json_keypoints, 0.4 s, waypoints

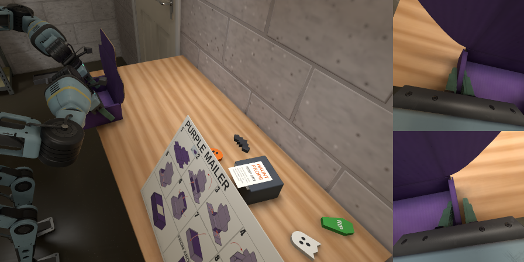R 520 -61 36, 51 -10 -86, 1 -99 12, 22. L 520 179 41, 50 0 -86, 1 -100 0, 9. Base. Camera 419 -890 677, 39 63 -67, 88 -48 6
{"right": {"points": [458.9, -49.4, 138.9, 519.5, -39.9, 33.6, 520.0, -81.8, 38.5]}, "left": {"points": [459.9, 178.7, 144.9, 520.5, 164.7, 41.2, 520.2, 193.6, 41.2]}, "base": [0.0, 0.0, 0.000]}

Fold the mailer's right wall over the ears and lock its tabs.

{"right": {"points": [460.3, -50.8, 108.1, 520.5, -42.2, 2.6, 520.9, -83.6, 7.7]}, "left": {"points": [461.1, 179.0, 143.4, 521.0, 170.2, 39.3, 520.7, 190.2, 39.4]}}
